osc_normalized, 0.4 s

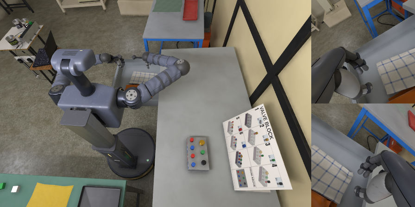R 549 -213 955, 0 6 -100, 100 1 0, 26, tips 15 26 124, 24 67 125, 6 68 125, -10 40 66, -21 39 60. L 547 18 955, 1 -19 -98, -100 -1 -1, 27, tips 15 -26 124, 24 -67 125, 6 -68 125, -10 -40 66, -21 -39 59. Base. Camera -394 -473 1919, 51 14 -85, 11 -99 -10

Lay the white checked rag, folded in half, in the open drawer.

[0.000, 0.000, 0.000, 0.000, 0.000, 0.000, 0.45, 0.000, 0.000, 0.000, 0.000, 0.000, 0.000, 0.000, 0.000, 0.000, 0.000, 0.000, 0.000, 0.000, 0.000, 0.000, 0.000, 0.000, 0.000, 0.000, 0.000, 0.000, 0.45, 0.000, 0.000, 0.000, 0.000, 0.000, 0.000, 0.000, 0.000, 0.000, 0.000, 0.000, 0.000, 0.000, 0.000, 0.000, 0.000, 0.000, 0.000]
